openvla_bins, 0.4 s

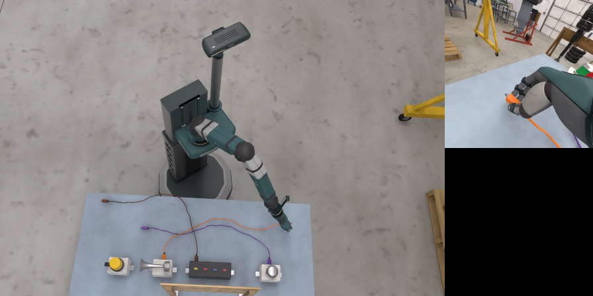R 364 429 2267, 27 27 92, 36 86 -36, 12, tips 15 28 124, 24 58 125, 6 53 125. Base. Camera 3116, 5 -41 -91

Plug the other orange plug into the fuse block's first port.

80 141 119 148 159 168 0 128 128 128 128 128 128 128 128 128 128 128 128
